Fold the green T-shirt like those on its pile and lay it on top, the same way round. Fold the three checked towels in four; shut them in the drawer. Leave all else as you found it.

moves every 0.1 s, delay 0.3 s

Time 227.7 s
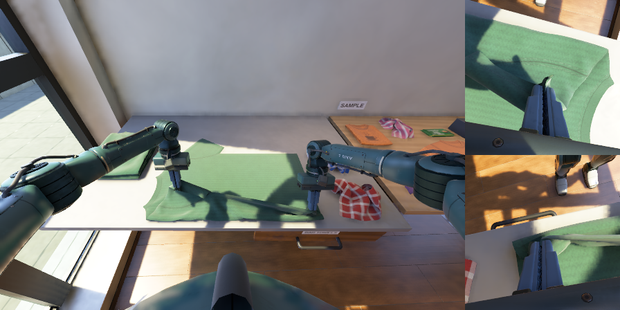C542 R569643339499590456400500502002e591560298 L448633359499598481400500502003e413567304 E500541

R502508509505500500500 L502519525514500500500
R502508508504500500500 L502519521513500500500
R502507507504500500500 L502517517512500500500e501505498
R502505505 L501513513510500501500
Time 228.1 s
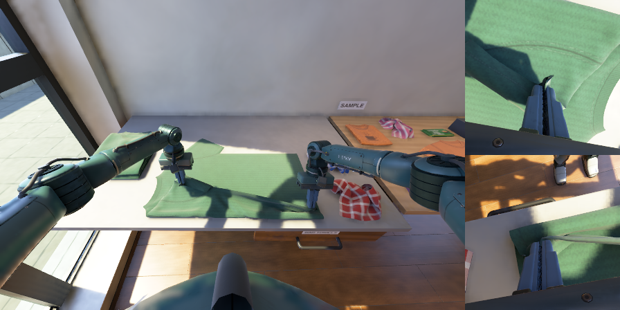C542 R570646343499593462400500502002e590562298 L449641370500600499400500502003e416570304 E500541

R501504503502499500500 L501509509507500501500
L501505504
R501501500
hold
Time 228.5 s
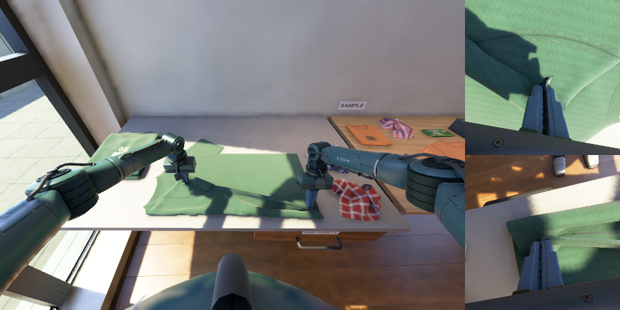C542 R571649345500594466400500501002e589563299 L450646375500599513400500502003e417572303 E500541

hold
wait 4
R500499499 L499496496497500499500
R499499498499501500500 L498493491494500499500
R499499498 L497491484489499500500
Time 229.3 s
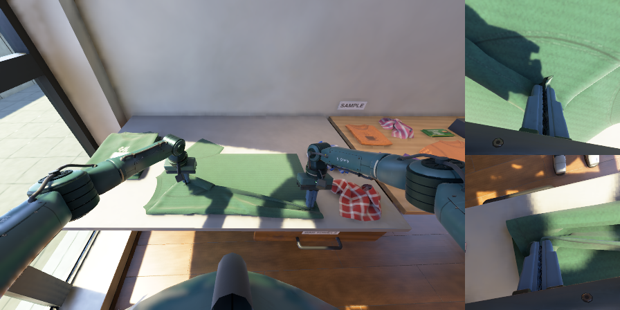C542 R571649345500594466400500501002e589563298 L450647375500599514400500502003e417572303 E500541

R498499498 L497493479486499500500
R498499498 L498496479487500500500
L499499480489500500500
R499500499 L499500484491500500500
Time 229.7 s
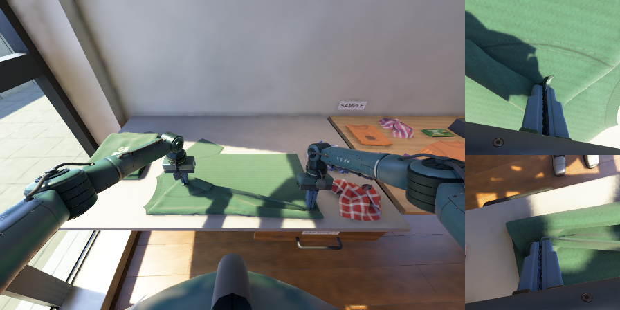C542 R570649344499594466400500502002e589563298 L449644371500600503400500501003e417571304 E500541

L499501488494500500500
L499500494497500500500
hold
L500500500
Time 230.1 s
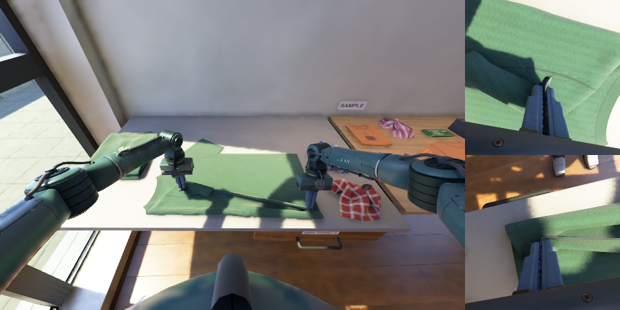C542 R570648344499594466400500502002e590563298 L449643364500599489400500501003e417571304 E500541

hold
hold
hold
hold
hold
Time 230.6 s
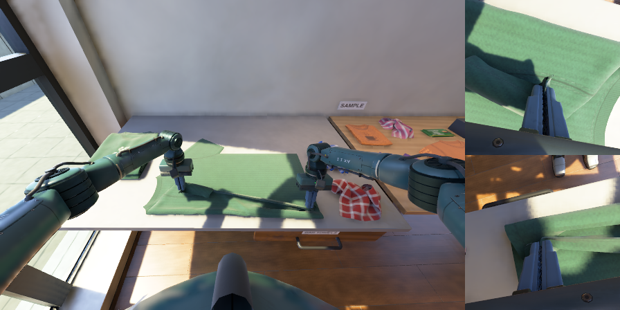C542 R570648344499594466400500502002e590563298 L448644362500599487400500501003e417571303 E500541

hold
R499498498499500500500 L500493497498500500500
R499496496498500500500 L500486492496500500500
R499493494497500500500 L500478487494500500500
R499492492496500500500 L500473482492500500500
R499492490495500500500 L501472479492500499500e485489499
R500493489495500500500 L500475477492501500500
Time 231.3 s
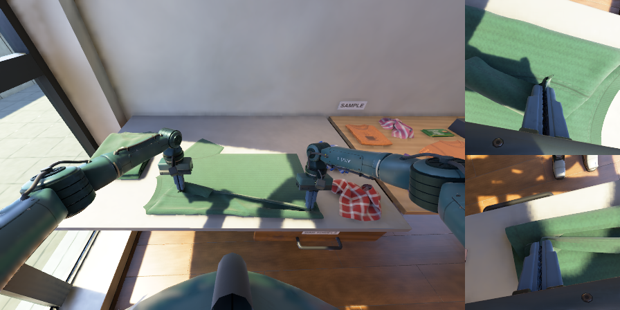C542 R569647342499593463400500502002e590562298 L448639359500598482400500501003e415570303 E500541

R500493489495500500500 L500480476492501500500
R500493489496500500500 L501483475493500500500
R500493488497500500500 L501486472495500500500
R500493488497500500500e507493498 L501487470496500500500
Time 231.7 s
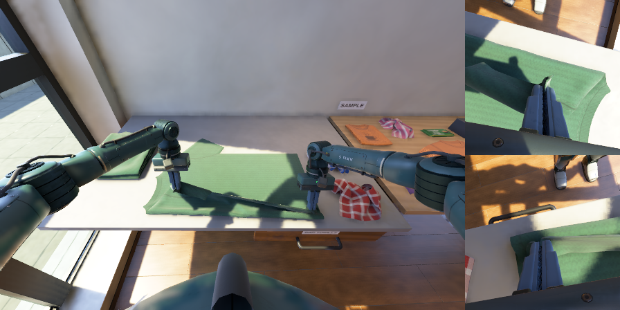C542 R569644339499591458400500502002e591561298 L448629351499596473400500502003e410566303 E500541

R500494487497500500500 L501488469497500500500
R500494487497500500500 L501490468497500500500
R500495487497500500500 L502492467497500500500
R499496488 L502494467497500500500
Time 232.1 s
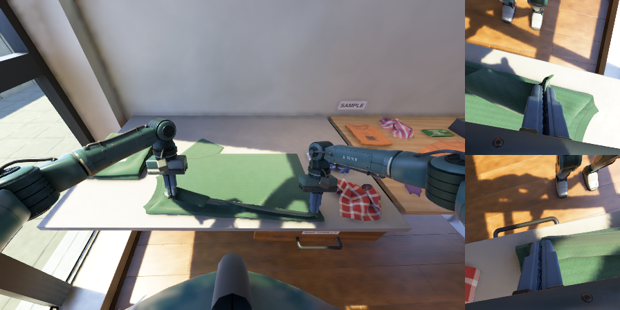C542 R569641333500588453400500502002e595558296 L448622338499594466400500502003e401566298 E500541

R500498488498500500500 L502497468
R500500488 L502500469
R500501488 L502504471e486500488
R501501488 L501507470500500500500
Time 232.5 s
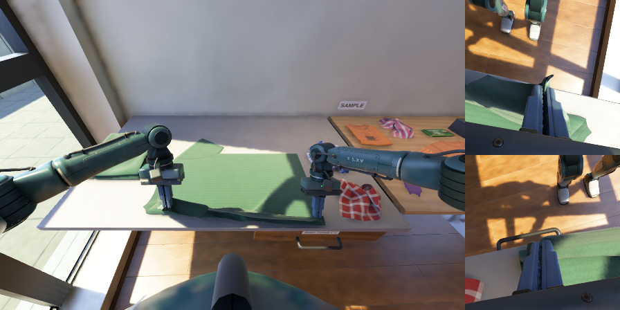C542 R569639328500587451400501502002e598557294 L449620324499593463400500502003e393567293 E500541

R501502489 L501510471501500500500
R502503490 L501512471
R502504491 L501513473501500500500
R501504492 L501513477
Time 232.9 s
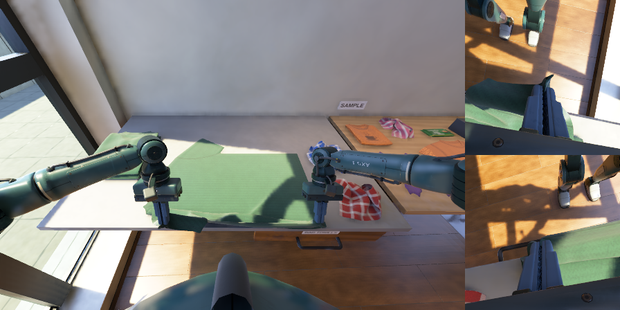C542 R569640323500587450400501502002e602557292 L449622311499593464400500502003e388568288 E500541

R501503493 L501511483
R501503495 L501509488500500500500
hold
L500502498
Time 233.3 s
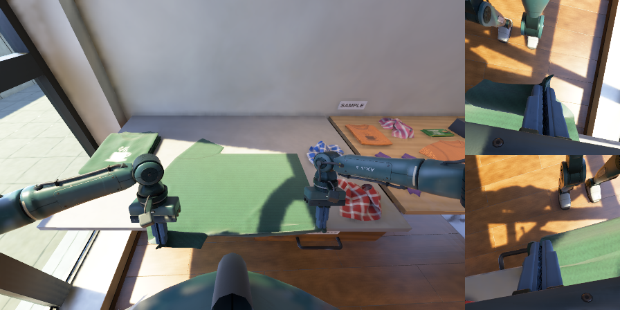C542 R569641320500587450400501502002e603557290 L449627302499594465400500502003e385569284 E500541

hold
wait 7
R500499501 L500496506
R500498503 L499493512
R500497505 L499490520499500500500
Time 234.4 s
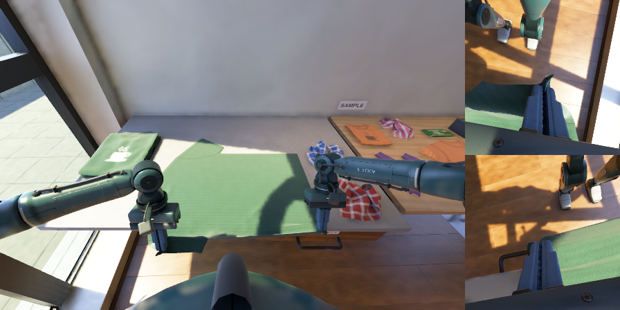C542 R570642319500587450400501502002e604557290 L449629300499594465400500502003e384570282 E500541

R500497506500500501500 L498488525498500500500
R500497507 L498489528
R500497508 L498492529499500500500
R499497508499500500500 L498494530498500500500
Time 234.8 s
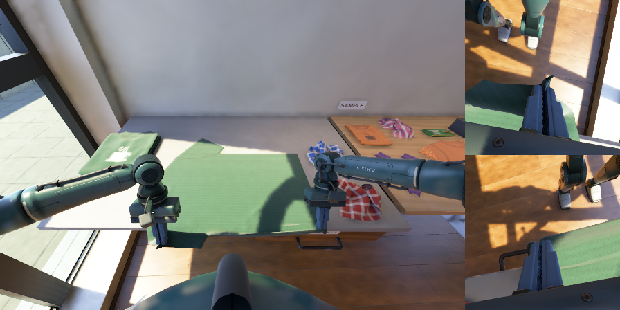C542 R570641320499587450400500502002e603557290 L449626306500593464400500502003e387569286 E500541

R498498509498500500500 L498495530
R498499510498500500500 L498496530499500500500
R499499510498500500500 L497497530499500500500
R499500511 L497500531500500500500
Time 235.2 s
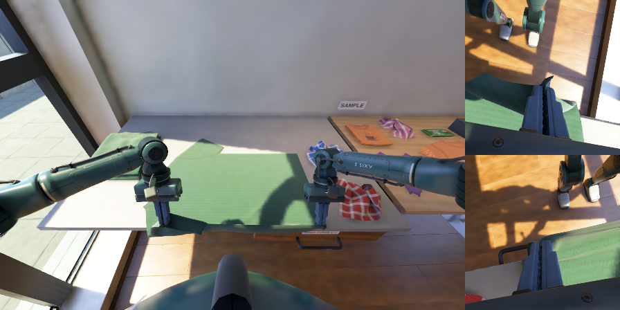C542 R569640324499586449400500502002e601557292 L449622318500592461400500502003e392568291 E500541

R499501511501500500500 L497504531502500500500
R498503512 L497509531504500501500
R499504513502500500500 L497512530505500501500e515497511
R499505514502500499500 L499513530505500500500e516496511
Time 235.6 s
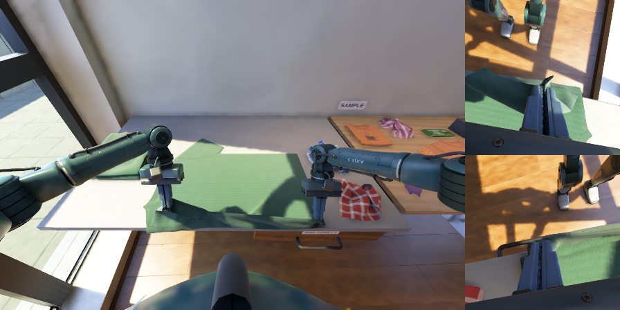C542 R569639328498585447400499502002e596558295 L448622331500592460400500502003e399567297 E500541

R500505514503500499500 L499514529505500500500
R500506513504500500500 L500516528506500500500
R501507513505500500500 L500516528506500500500
R502508513506500500500 L500518527507500500500
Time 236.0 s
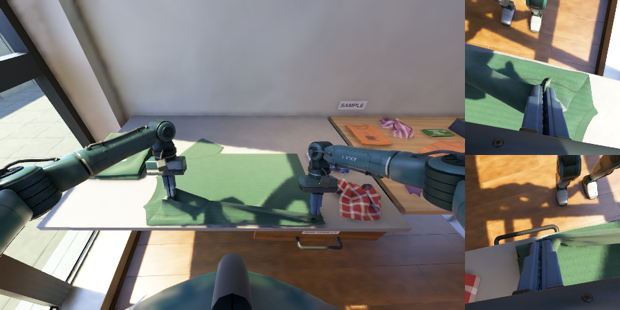C542 R568641333499586450400500502002e592560298 L447626344500594466400500502003e406566301 E500541

R502508513506500500500 L500520525507500501500
R502509512506500500500 L500520521507500501500
R501509510506500500500 L501519517507500500500
R501507508505500500500 L501516512506500500500
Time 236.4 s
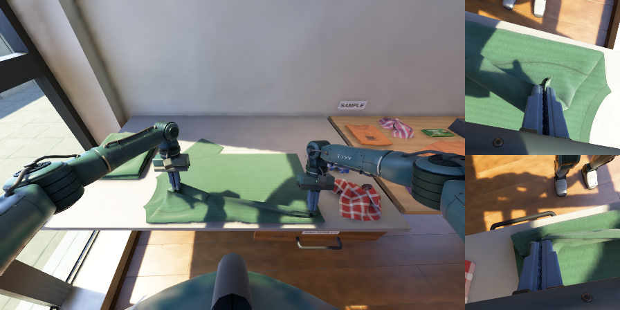C542 R569644339499590456400500502002e590561298 L448634355500596474400500502003e415568304 E500541

R501505506504500500500 L501511508504500500500
L500506504
hold
L500500500
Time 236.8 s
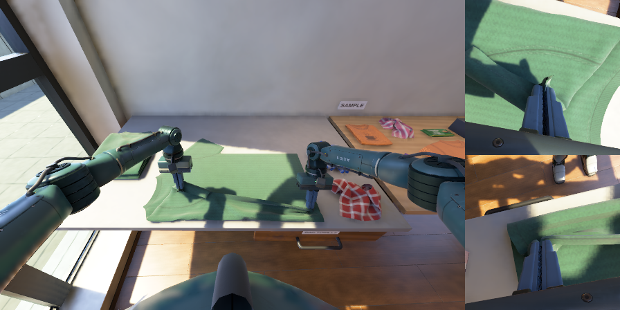C542 R569647343499593462400500502002e589562298 L448640361500598481400500502003e418569305 E500541

hold
hold
hold
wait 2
R501500500500500500510 L500501500501500500510
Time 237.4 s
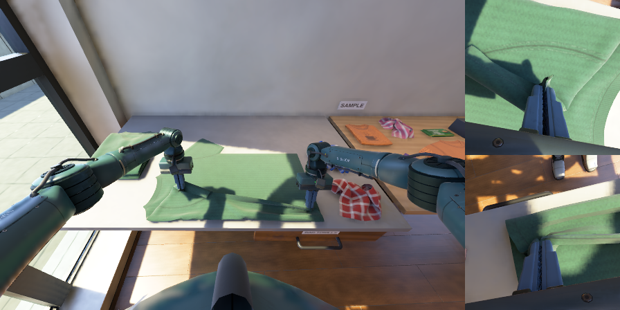C542 R570648343499593464400500502002e589562298 L448642363500598483400500502003e419570305 E500541

R501501500501499500520 L500502501501500500519
R500501501 L500502502502499500500
R500501503501500500517 L501502503502499500518
R500500505503500500500 L500501505504500500500
R500499507505500500511 L500500509506500500511
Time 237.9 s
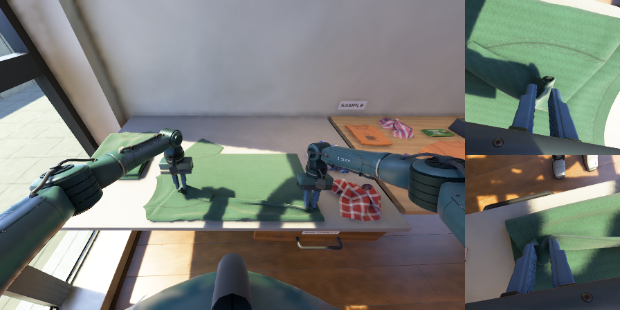C542 R570648343499594465400500501022e590562298 L448642363500599484400500502022e419570305 E500541

R500495514509500500500 L499496517510500501500
R500492521513500500500 L500493524513500501500
R500489520514500500500 L500489521513500500500
R499487515512500500500e512485497 L500487514511500500500
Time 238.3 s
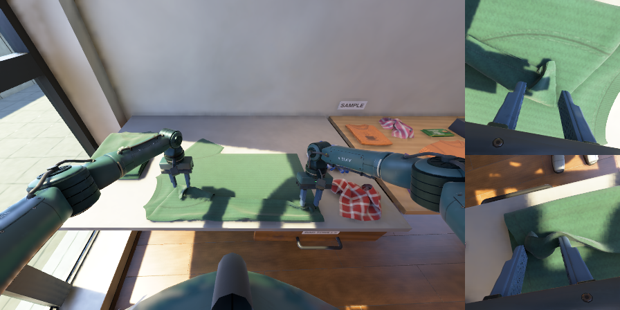C542 R570648346499595470400500502042e590562298 L448642366500600491400500501042e418570304 E500541

R500484511510500500500 L499485508510500500500
R500481509510500500503 L499484506509500500503
R500479507510500500500 L498481505508500500500e483491496
R499477506509500500500 L498478504507500500500
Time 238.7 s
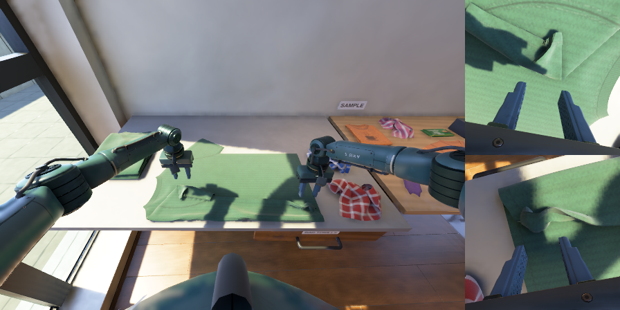C542 R570643353500599488400500501042e595557297 L449638373500600508400500501042e415569304 E500541

R500477505508500501500 L498478503507500500500
R500479504507500501500 L498480503506500500500
R500483503505500500500 L499484502505500500500
R499488502504500500500 L499489501503500500500
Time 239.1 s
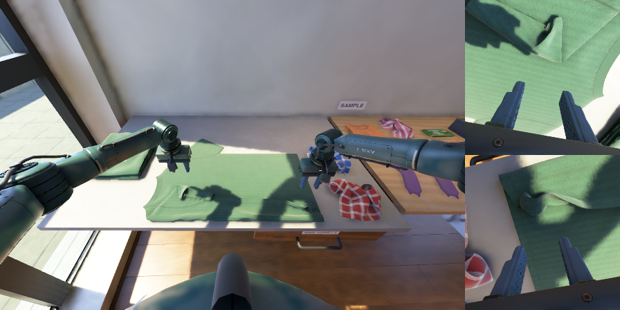C542 R570632357500600503400500502044e602550293 L448628375500598521400500501045e406565302 E500541

R500494501 L499495501
L499498501
hold
hold
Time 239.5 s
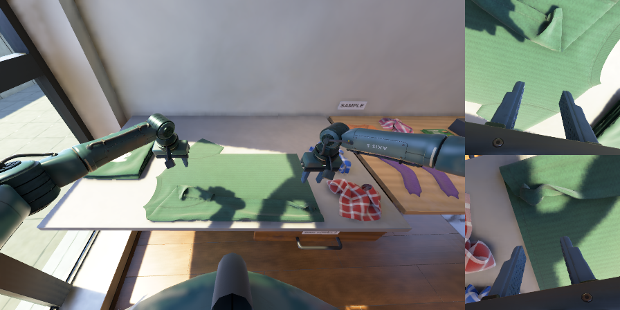C542 R570627357500600509400500501045e605547290 L447623376500597526400500501045e403564301 E500541

R499501493501500500497 L502502493501500500500
R498502486503500500496 L504504486502500500500
R497504480506500500500 L506507478504500500500
R496506476507500500500 L508509474504500500500
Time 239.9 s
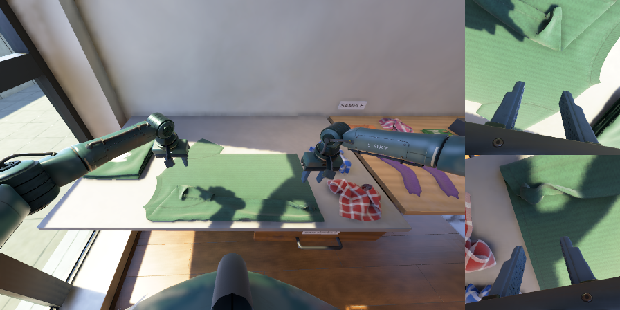C542 R570627357500600509400500502045e605547290 L447623376500597526400500501045e403563301 E500541

R496509474507500500500 L508513472504500500500
R497510477507500500496 L507514475504500500503
R497512479508500500500 L506516478504500500500e490506490
R497513481508500500500 L506516481505500500500
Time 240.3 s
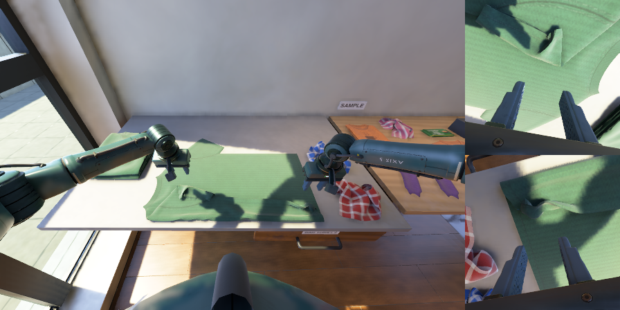C542 R569629349501598517400500502041e611546285 L450626366501595531400500501045e398566296 E500541

R497514483507500500500 L505518484505500501500
R497514486507500501496 L504519487504501500500
R498515489507500501500 L502520492503500500500
R498517491506500500500e502506496 L502522494503500500500
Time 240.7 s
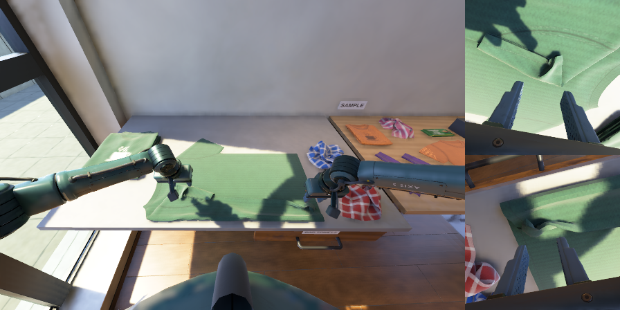C542 R567634340501596529400501502037e616548278 L452633357501593538400500501048e393569292 E500541

R498521492 L502527496
R498525493 L501530497501500500500
R500524495 L500526499
R500519498 L501519501
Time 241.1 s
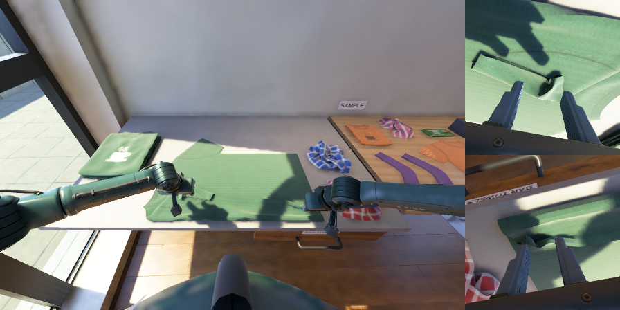C542 R566643335501593537400500502033e617552275 L454644354501591542400500502048e393575289 E500541

R500512507 L500511511
R500507516 L499504521
R500503522 L499498528e512496512
R500501522 L499497528e513494513
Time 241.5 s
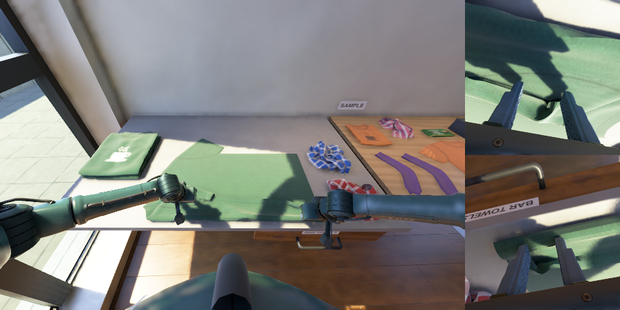C542 R566650334501593537400500502033e616556276 L454652354501591542400500502048e395578288 E500541

R500499521 L499493527
R500499521 L499491525
R500499520 L498490526
R500499520 L499492526
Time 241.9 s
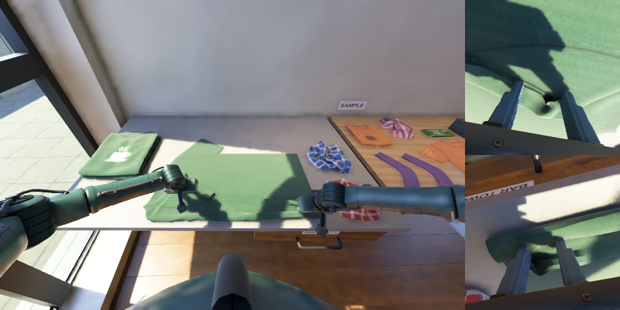C542 R566652344501593537400500502033e612557281 L454651366501591542400500502048e402577293 E500541

R501500520 L499495526
R500500521 L499498526
R500500521 L499502528
R500500522 L500503529
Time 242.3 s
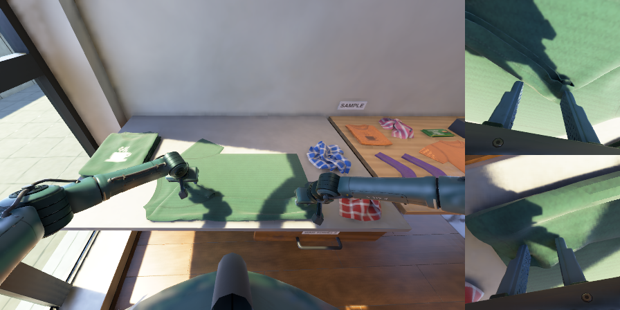C542 R566651352501593537400500502033e608557286 L453648377501591542400500502048e408575298 E500541

R501501521 L500504525
R500500520 L500503521501500500500
R500496518 L500498518503500500500
R501490517 L500492516504500500500
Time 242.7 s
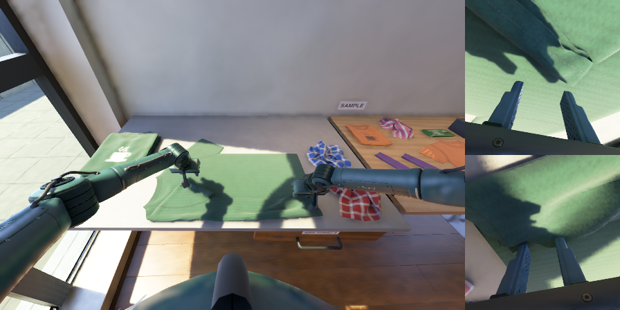C542 R567651361501593537400500502033e603558290 L453649389501591542400500502048e420575302 E500541

R502483516 L499485513504500500500
R502478515 L499481511504500500500
R501476513 L499478509503500500500
R501476511 L499479506503500500500e490489503
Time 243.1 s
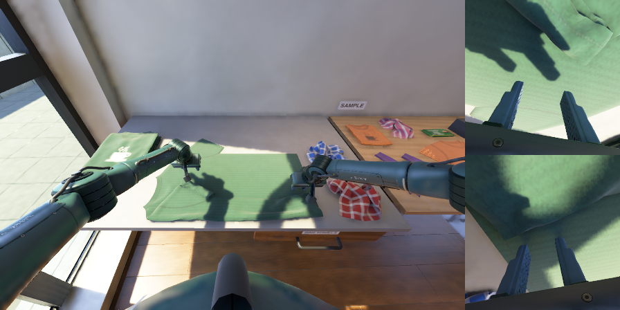C542 R567648369501593537400500502033e600557293 L454646396501589546400500502048e425574304 E500541

R502480507 L499482503
R501485505 L499488501501500500500
L500493501
R500498501
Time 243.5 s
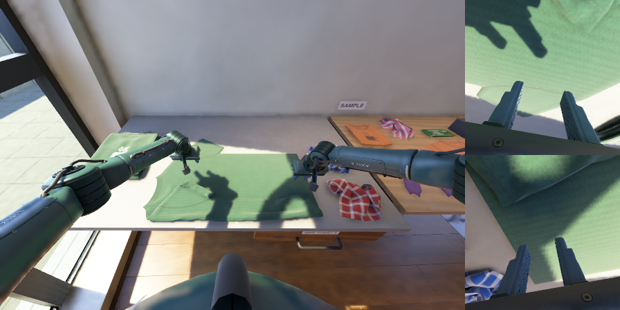C542 R568638373501593537400500502033e601553293 L453638398501587550400500502048e422570305 E500541

hold
hold
B503500500
B513500500
B527500500
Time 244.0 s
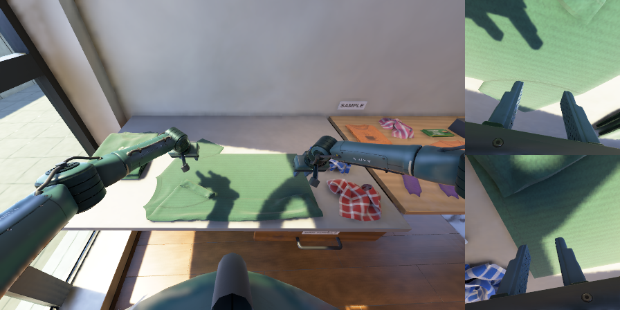C542 R568636374501593537400500502033e601553293 L453636399501587550400500502048e421569305 E500541

B541500501
B552500501
B560500501
B564500501
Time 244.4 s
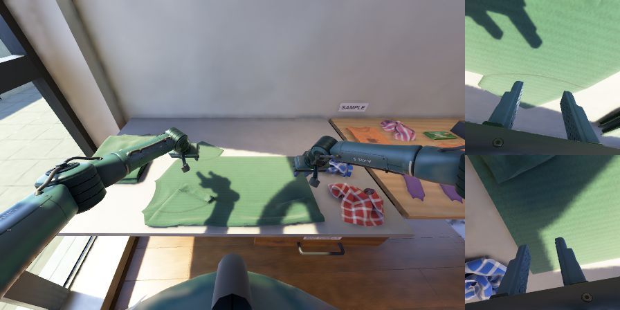C542 R568636374501593537400500502033e601553294 L453636399501586550400500502048e421569306 E500541

B563500502
B559500501
B551500501
B542500501
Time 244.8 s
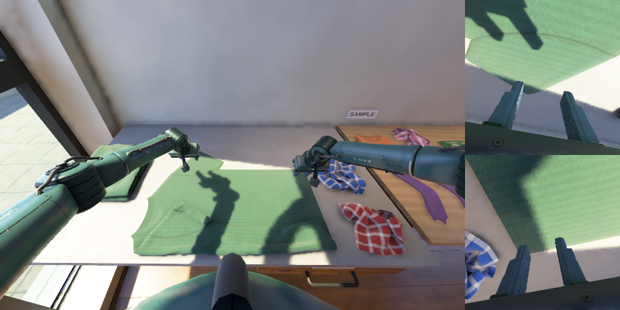C542 R568636374501593537400500502033e601552293 L453636398501587550400500502048e421569305 E500541

L500499499 B529500501
B514500500
hold
hold
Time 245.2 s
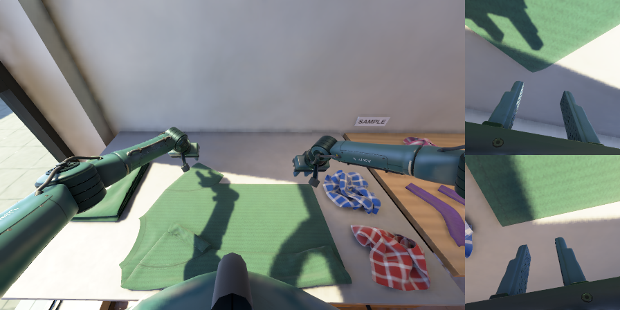C542 R568636373501593537400500502033e601552293 L453636398501587550400500502048e421569305 E500541

hold
hold
hold
hold
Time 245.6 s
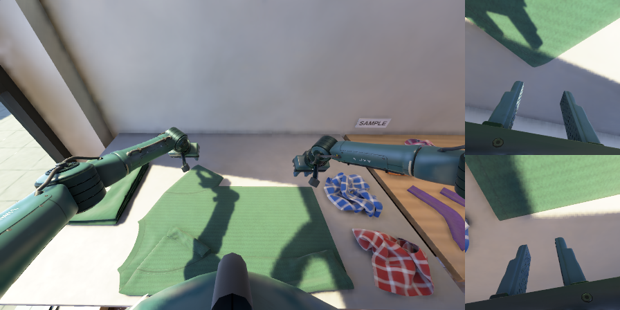C542 R568636374501593537400500502033e601553294 L453636399501587550400500502048e421569306 E500541

hold
hold
Re501501500 L500499500e498502500
R500499500e502503499 L500499500e496504500
Re503505498 Le495506501
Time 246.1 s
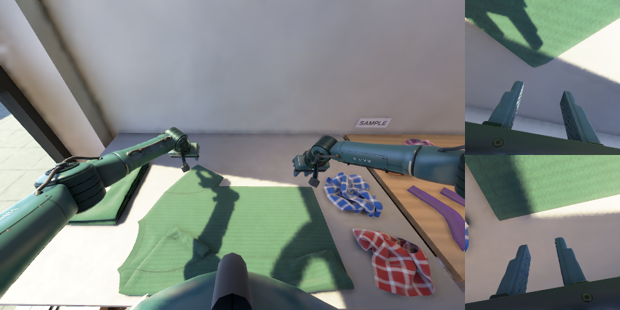C542 R568636374501593537400500502033e601553293 L453636399501587550400500502048e421569305 E500541

Re504507498 Le495507501
Re504508498 Le494508501
Re504509498 Le493510501
Re504510498 L500499500e493511501
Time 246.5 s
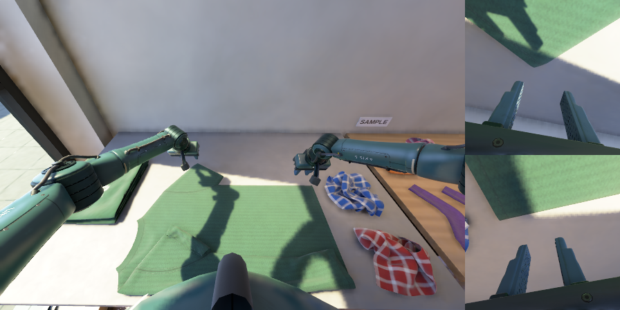C542 R568633374501593537400500502033e602551293 L453633398501587550400500502048e419568306 E500541

Re504511498 Le494512501
Re504511498 Le495511501
Re503510498 Le495511501
Re503511498 Le496511501
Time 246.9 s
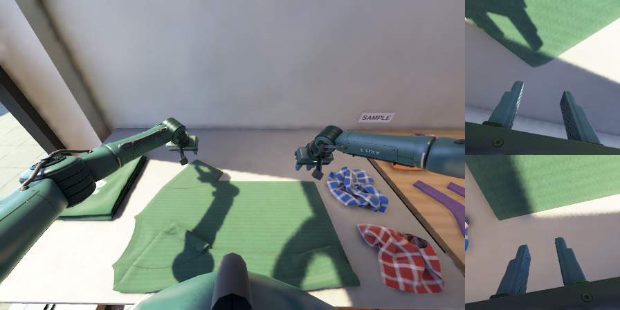C542 R568626374501593537400500502033e603548292 L453626398501587550400500502048e417565306 E500541

Re503511498 Le496511501
R500500501e502511498 Le496510501
Re502511498 L500500500e497510501
Re502510498 L501501500e498510501
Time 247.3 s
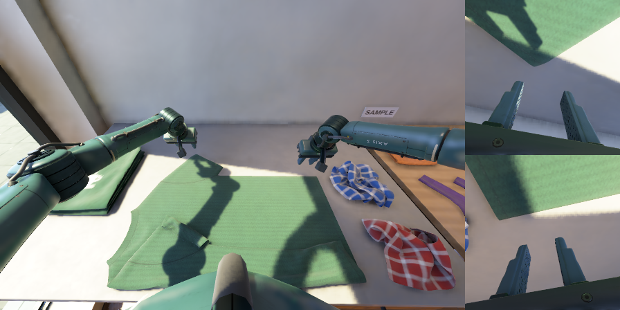C542 R568618374501593537400500502033e605544291 L453618398501587550400500502048e415562306 E500541

R500501500e502510498 Le498510501
Re501508499 Le498508501
hold
hold
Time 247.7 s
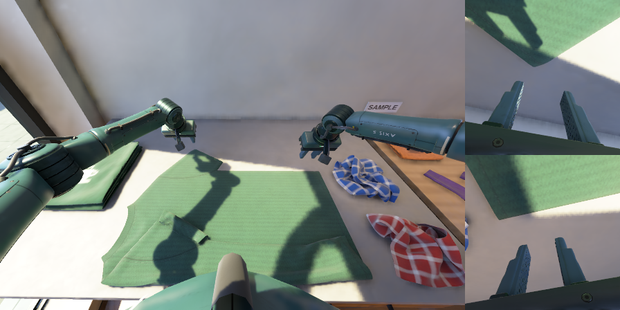C542 R568609374500593537400500502033e606541290 L453609398501587550400500502048e413559307 E500541

hold
hold
hold
hold
